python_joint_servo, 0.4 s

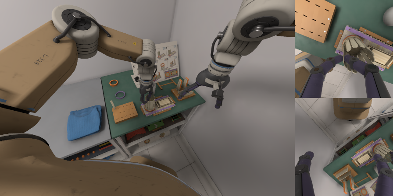R joints 125 3 -111 86 -74 35 82, 399 -94 267, 0 0 -100, 0 100 0, 126, tips 0 -74 146, 0 74 147. L joints 106 6 -124 78 -61 21 -40, 446 149 115, -1 0 -100, 92 -39 -1, 0, tips 0 8 146, 0 -9 147. Torso joints 523. Base. Head 19 50. Camera 94 25 588, 61 21 -77, 32 -95 0
right.servo_j([2.178, 0.049, -1.936, 1.496, -1.289, 0.611, 1.425])
right.gripper.move(0.126)
right.move_thumb(0.000, -0.074, 0.146)
right.move_index(0.000, 0.074, 0.147)
left.servo_j([1.850, 0.111, -2.160, 1.366, -1.071, 0.369, -0.701])
left.gripper.move(0.000)
left.move_thumb(0.000, 0.008, 0.146)
left.move_index(0.000, -0.009, 0.147)
torso.move(0.523)
base.move(0.000, 0.000, 0.000)
head.move(0.326, 0.872)

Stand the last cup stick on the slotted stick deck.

right.servo_j([2.179, 0.049, -1.935, 1.497, -1.289, 0.611, 1.426])
left.servo_j([1.913, 0.173, -2.091, 1.431, -1.155, 0.385, -0.526])
left.gripper.move(0.014)
left.move_thumb(0.000, 0.015, 0.146)
left.move_index(0.000, -0.015, 0.146)
head.move(0.328, 0.873)
